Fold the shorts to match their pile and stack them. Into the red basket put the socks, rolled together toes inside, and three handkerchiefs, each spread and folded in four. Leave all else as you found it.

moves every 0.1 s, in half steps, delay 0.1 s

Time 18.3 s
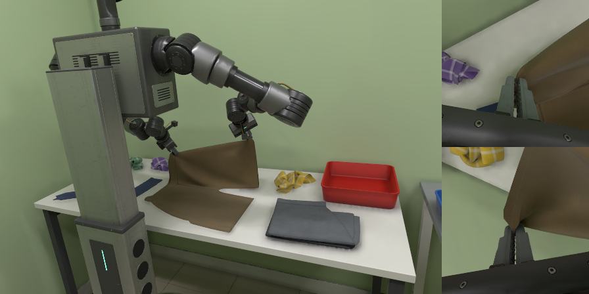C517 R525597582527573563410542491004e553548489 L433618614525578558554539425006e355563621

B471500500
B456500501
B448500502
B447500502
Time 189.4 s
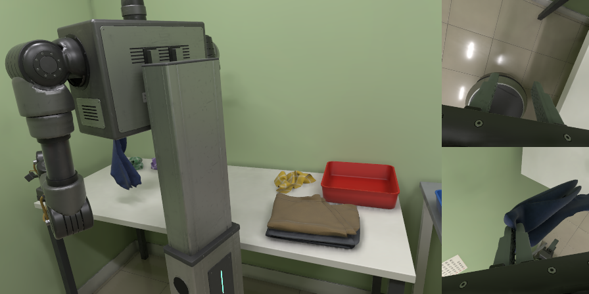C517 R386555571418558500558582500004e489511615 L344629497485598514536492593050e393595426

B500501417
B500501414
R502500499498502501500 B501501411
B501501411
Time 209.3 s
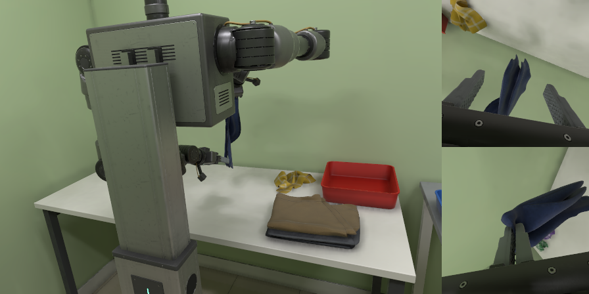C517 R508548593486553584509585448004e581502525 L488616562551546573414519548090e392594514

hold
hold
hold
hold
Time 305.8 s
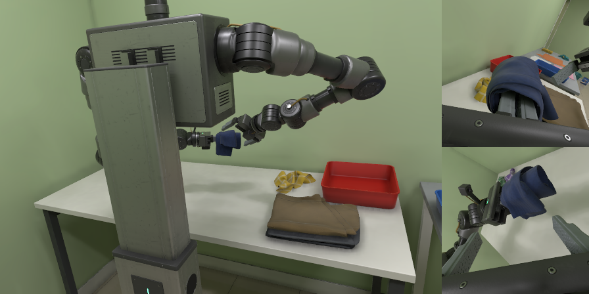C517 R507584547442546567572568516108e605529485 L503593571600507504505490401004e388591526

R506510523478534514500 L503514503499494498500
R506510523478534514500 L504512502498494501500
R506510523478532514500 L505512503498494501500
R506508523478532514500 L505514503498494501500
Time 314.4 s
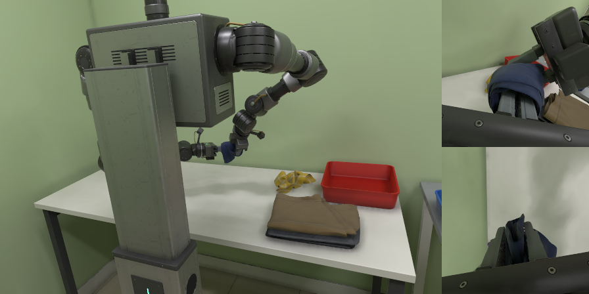C517 R509611579484576563509564424027e576521526 L505605574598507518519487403004e393594517

R492498496498498501490 L506498500500500500510
R492498496500500503490 L502498499500500500505
R493498498501500502490 L497498500
R490500498500498500490 L493498498
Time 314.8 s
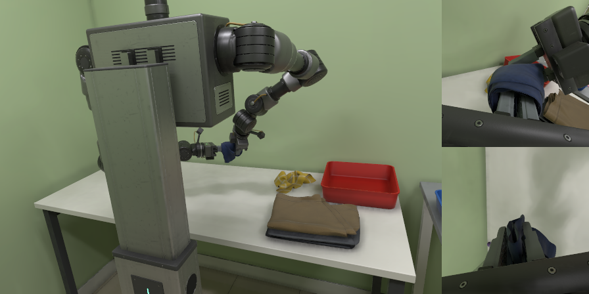C517 R509611579483576562509564424023e576521526 L505604573598507518519487403006e393594517

R493500498500498500490 L493498498
R496500498500498500490 L494498500
R499500498500500500491
R500500500
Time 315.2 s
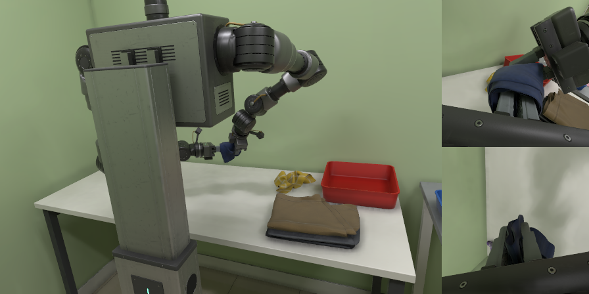C517 R508610578483577562510564424017e576521526 L504604573598507518519487403006e391593517

hold
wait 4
L497500500
L492498499
L485498497
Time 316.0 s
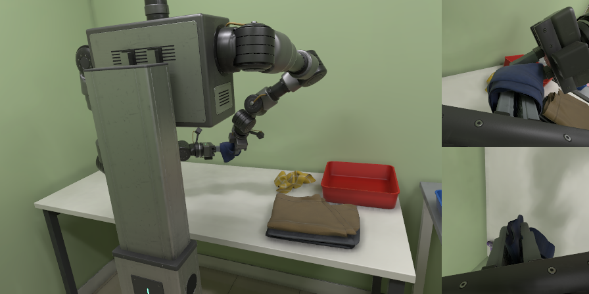C517 R508610578483577562509564424017e576521526 L503604573598507518519487403007e391593517

L483498496
L487500497
hold
hold
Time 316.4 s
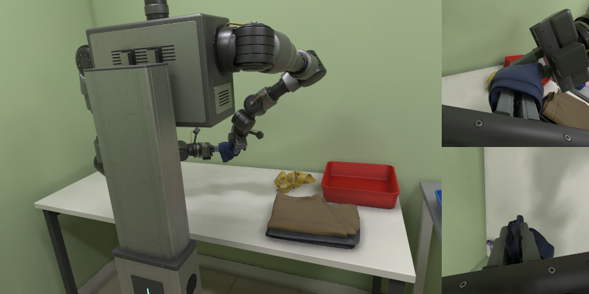C517 R507610578482577562510564424016e575522526 L502604573598507518519487403007e389593516

hold
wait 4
L501502502
L508502501
hold
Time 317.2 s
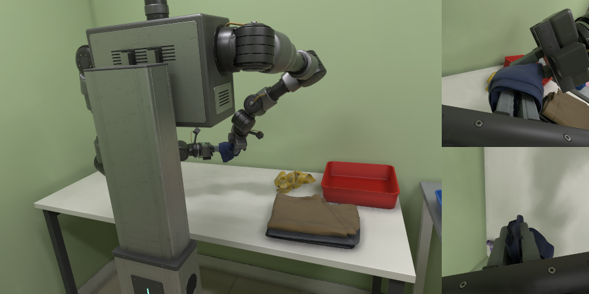C517 R508610578483577562509564424016e575522526 L502604573598507518519487403007e390593516

L503500500
hold
L500500500
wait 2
L500500500498500501508
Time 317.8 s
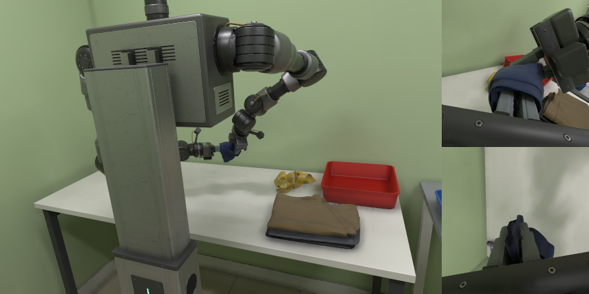C517 R508611578483577562509564424016e576521526 L503604573598507518519487403007e391593516

hold
hold
hold
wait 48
L499500498499500498497
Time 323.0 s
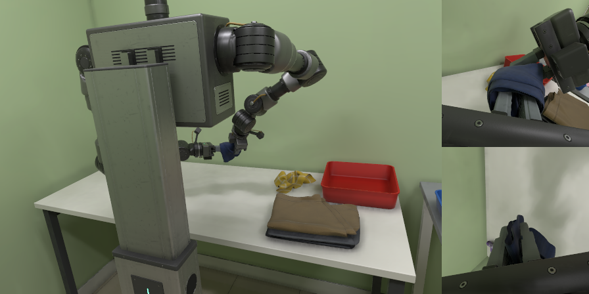C517 R508611578483577562509564424016e576521526 L503604573598508518519486403011e391593517

hold
L500500500500500500500
hold
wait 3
L493500498
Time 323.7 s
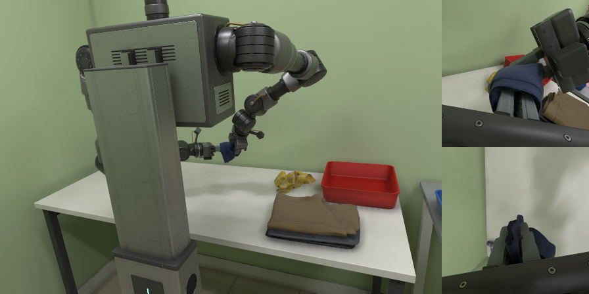C517 R508611578483577562509564424016e576521526 L503604573598507518519486403006e391593516

L489500496
L485500497
L482498497
hold
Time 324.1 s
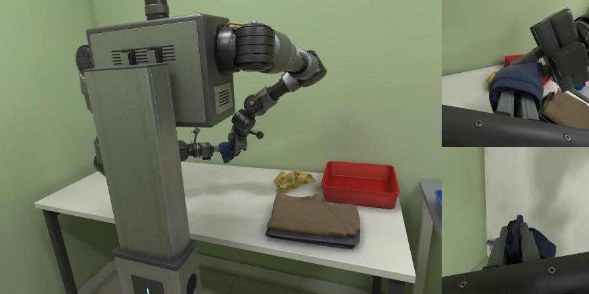C517 R507610578483577562509564424015e575522526 L501604573598507518519486403006e389593516

hold
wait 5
L490500498
L486500499
L483500499
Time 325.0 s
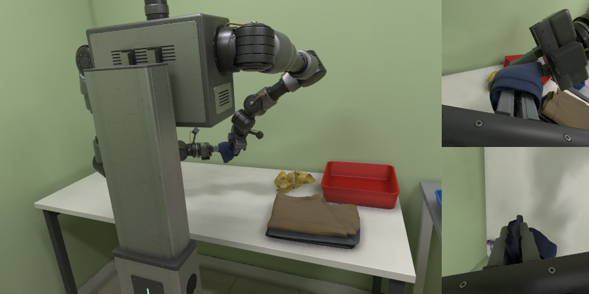C517 R507610578482577562509564424015e575522526 L500604572598507518519486403006e388593515

L483500499
R506502500502500499490 L485500497
L486500496
R504500499500500500493 L487498497
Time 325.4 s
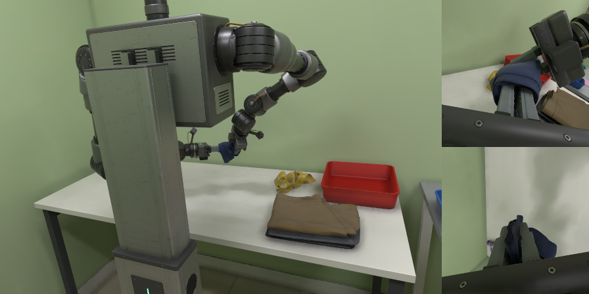C517 R508610578483576562510564424013e576522526 L498604572598507518519486403006e386593515

R503500500500502500493 L487498497
R503500500500500500493
hold
hold
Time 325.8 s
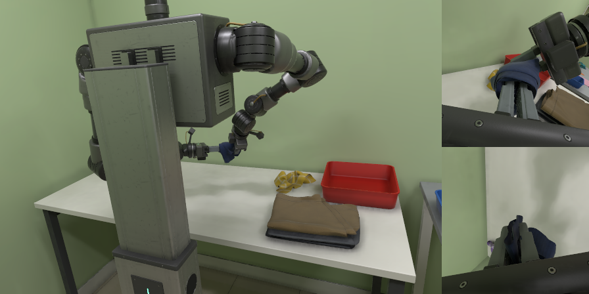C517 R508611578483576562510564424013e576522526 L496604572598507518519486403006e385593514

hold
hold
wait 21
L493498498500500500504
L490498498
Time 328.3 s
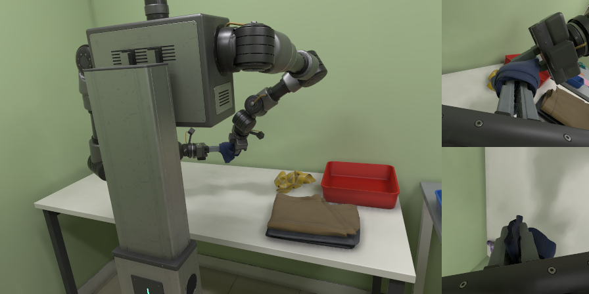C517 R508611578483576562510564424013e576522526 L496604572598507518519486403006e385593514

L482498497
L478498495
L471498493
L466498494
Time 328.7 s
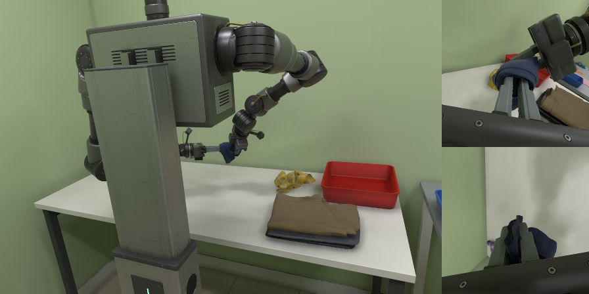C517 R508611578483576562510564424013e576522526 L492603571598507518519486403010e381592513

L460498492
L454496492
L441494489
L436494489
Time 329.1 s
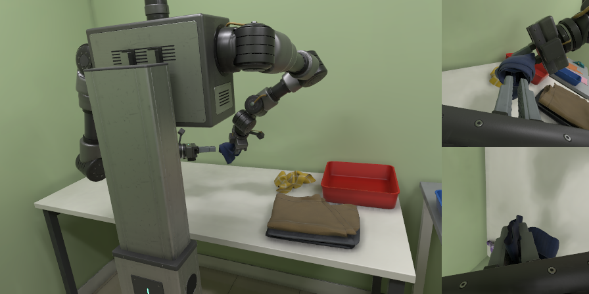C517 R508611578483576562510564424013e576522526 L482602569598507518519486403010e373590510

L454498492
hold
L499500498
hold
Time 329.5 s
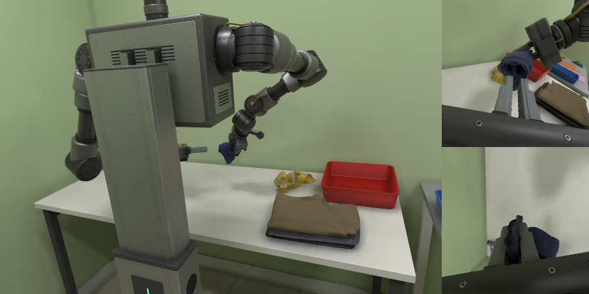C517 R508611578483576562510564424013e576522526 L476602568598507518519486403010e368589509

hold
hold
hold
hold
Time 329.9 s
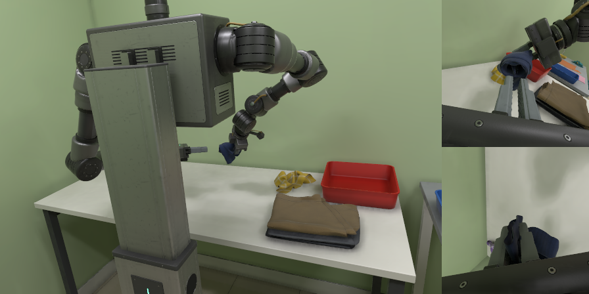C517 R508611578483576562510564424013e576522526 L476602568598507518519486403010e368589509

B501500500
B510500500
B525500500
B538500500
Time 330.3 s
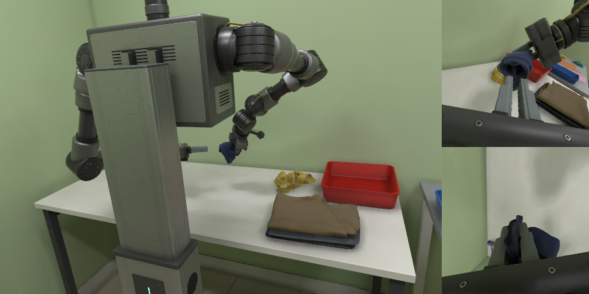C517 R509610580483576563510565424013e577522527 L477602570598507518519487403010e368589510

B542500500
B537500500
B522500500
hold
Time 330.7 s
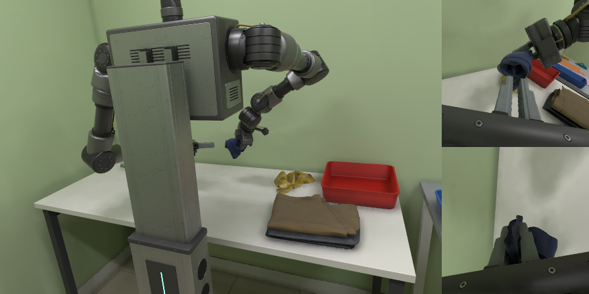C517 R516612598482577561509563423013e583522543 L485603588598508518519485403010e375589526

hold
hold
hold
hold
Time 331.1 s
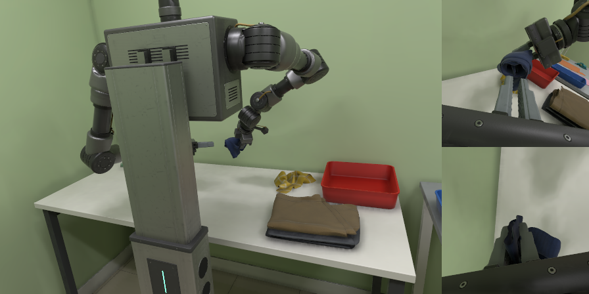C517 R515610594483576563510565424013e583522543 L483601584598507518519487403010e375589526

R505506512
hold
hold
hold
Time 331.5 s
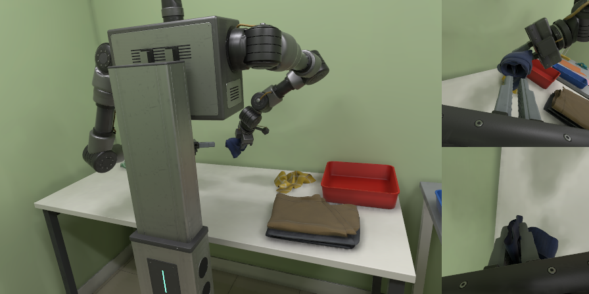C517 R516611596483576562510564424013e583522543 L484602586598507518519486403010e375589526

hold
hold
R544500497499506498500
R588496486497510497500
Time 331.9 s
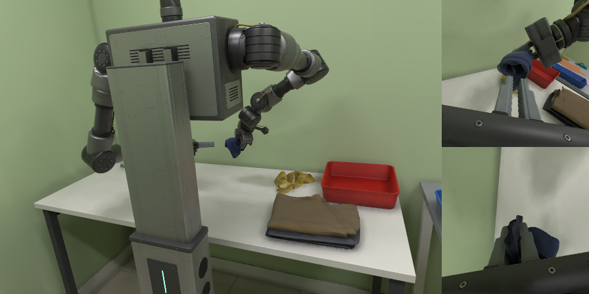C517 R517611596484577562509564424013e584521542 L484602586598507518519486403010e375589526

R615492479497514497500
R617494478497514497500e573494431
R617496480497514497500
R616496483497516497500
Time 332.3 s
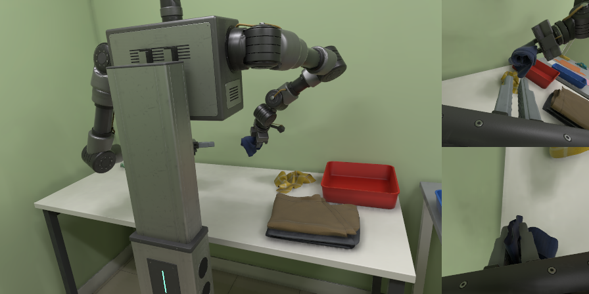C517 R540609592491578562503562422013e599519529 L484602585598507518519486403010e375589526

R614494483497516497500
R611494483497514497500e545478441
R614494480496514495500e543472443
R614496480496516495500e538486439
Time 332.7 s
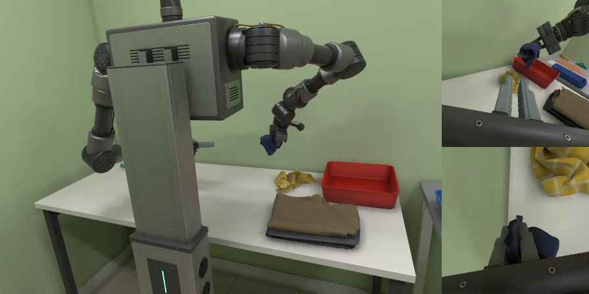C517 R563608588499579561497561421013e609515517 L484602586598507518519486403010e375589526

R615496482497516497500e539498428
R612498481497516497500e533498433
R608504482497514497500e526494444
R602514482497514500500e518496456
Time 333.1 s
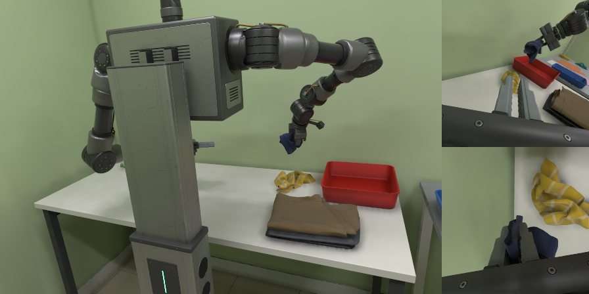C517 R582608585506580560491560421013e614515507 L484602586598507518519486403010e375589526

R598520483497514500500e513500466
R596520484498514501500e511502467
R596520484497514500500e510502471
R599522485496514501500e506504479
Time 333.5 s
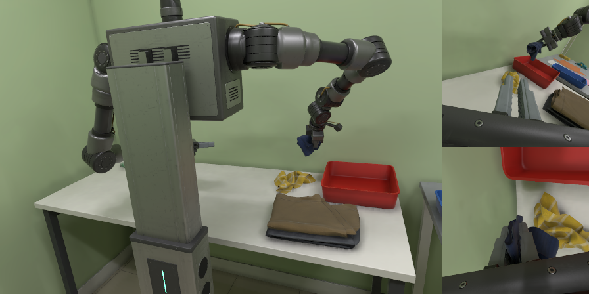C517 R602612582511581558484559421013e617514499 L484602586598507518519486403010e375589526

R599520485496514501500e504504483
R598520483498514501500e504504486
R596520484498514501500e503508487
R598522483497514500500e499512496
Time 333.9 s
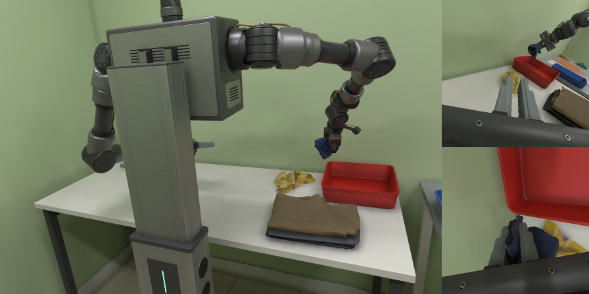C517 R624617579516582554475557421013e618516495 L484602586598507518519486403010e375589526

R598520483496514501500
R598520483496514501500
R596520484498514501500
R589518485498514501500
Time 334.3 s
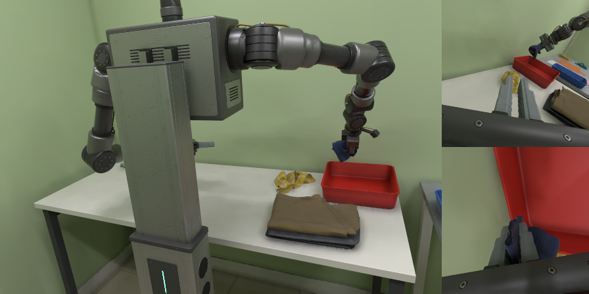C517 R643621576520584551468555423013e618519496 L484602585598507518519486403010e375589526

R559512490
hold
R502500499499502498500
hold
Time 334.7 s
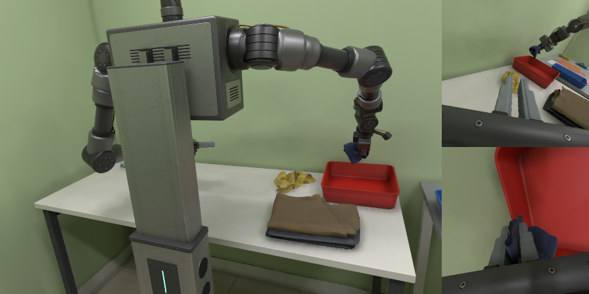C517 R651622574522584550465554424013e617522497 L484602586598507518519486403010e375589526

hold
hold
hold
hold
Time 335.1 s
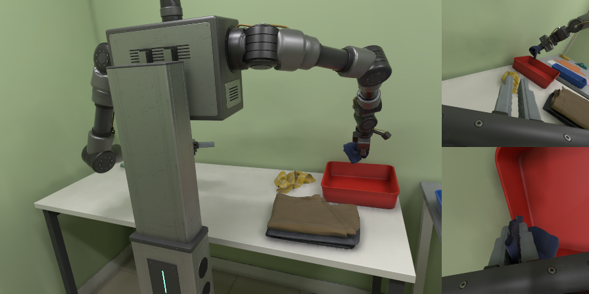C517 R651622574523584549465554424013e617521497 L484602586598507518519486403010e375589526

hold
hold
R503526510
R508554519
R511572525
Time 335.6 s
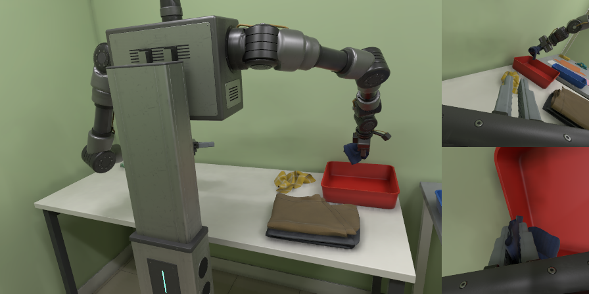C517 R651627576523584549465554424013e614526500 L484602585598507518519486403010e375589526

R512568527
R506560516
R502550506
R502546499
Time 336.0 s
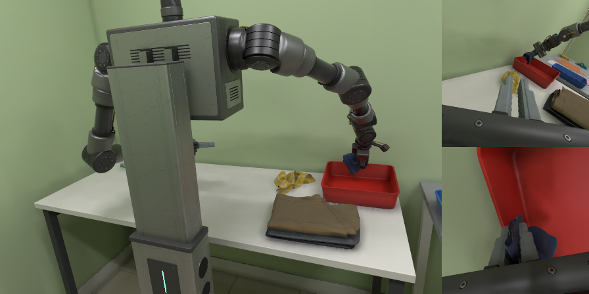C517 R653638579522584549465554423013e607537508 L484602586598507518519486403010e375589526

R502544499
R496538493
R493530488
R493526482
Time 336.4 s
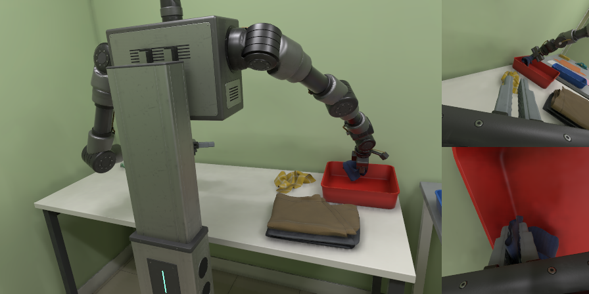C517 R653646579523584549465554424013e599548512 L484602586598507518519486403010e375589526

R492524481
R493522482
R493518485
R493518485
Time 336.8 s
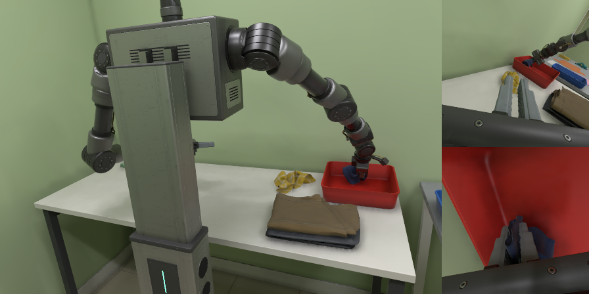C517 R651651575523584549465554424013e597551510 L484602585598507518519486403010e375589526

R493516485
R493516485
R493514485
R495510488
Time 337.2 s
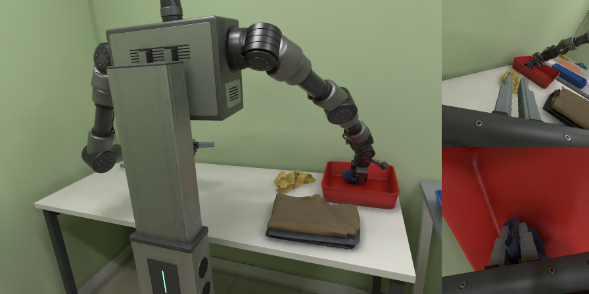C517 R650654573523584549465555424013e597553508 L484602586598507518519486403010e375589526

R498504494
hold
hold
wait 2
R502500506509500498500
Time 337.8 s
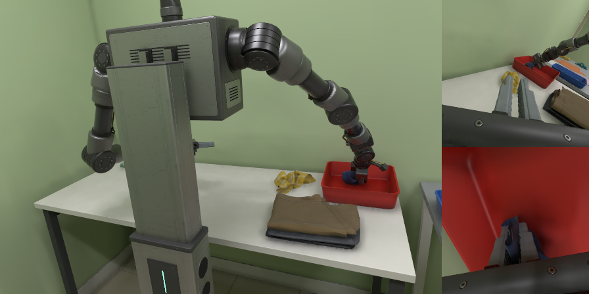C517 R649655571523584549465555424013e597553507 L484602586598507518519486403010e375589526

R505498509519500492500
R506498510525500489500
R505496509525502489500
R502498506518500493500
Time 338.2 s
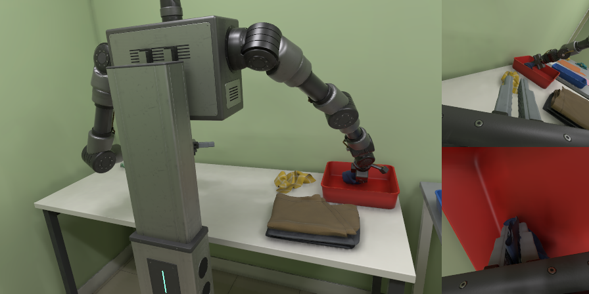C517 R650655573527576559468565431013e597556504 L484602585598507518519486403010e375589526

hold
R500498503502500499500
hold
R500500500
